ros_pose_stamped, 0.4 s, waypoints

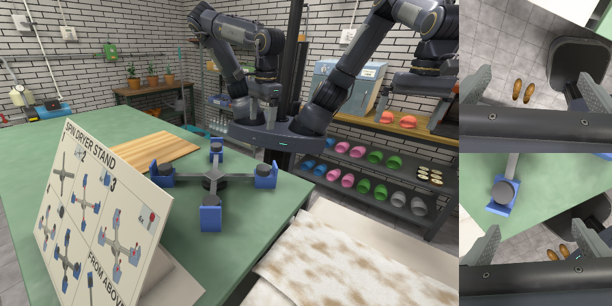R 407 5 1023, 0 0 -100, -66 -75 0, 90. L 361 384 1067, 0 0 -100, 0 -100 0, 110. Base. Camera 1032 157 1250, -81 -34 -48, -39 92 2
right_pose: {position: {x: 0.4067, y: 0.0054, z: 1.0233}, orientation: {x: -0.936, y: 0.353, z: 0.001, w: 0.001}}
right_gripper: {position: 0.0901}
left_pose: {position: {x: 0.3609, y: 0.3841, z: 1.0674}, orientation: {x: 1.000, y: 0.000, z: -0.001, w: 0.000}}
left_gripper: {position: 0.1100}
base: {forward: 0.0000, left: 0.0000, turn_left: 0.000}

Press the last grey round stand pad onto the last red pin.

finished: true
